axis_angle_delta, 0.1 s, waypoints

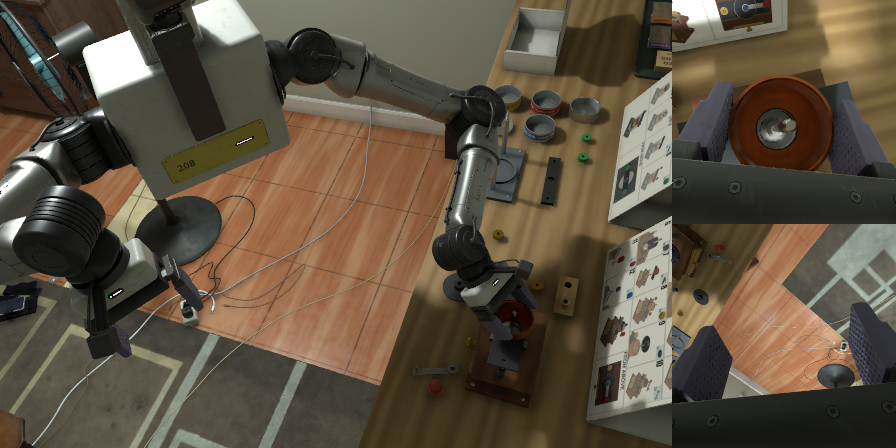R 521 -168 587, 18 19 -96, 4 -98 -18, 94. L 573 370 186, 72 27 -64, 36 -93 0, 74. Camera 981 -41 1202, -60 17 -78, 42 90 -14

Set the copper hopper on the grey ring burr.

right position: 0.0 0.0 0.0; rotation: 0.03 -0.06 -1.00 0.2
left rotation: 0.32 -0.94 -0.08 0.1; gripper: 6.4
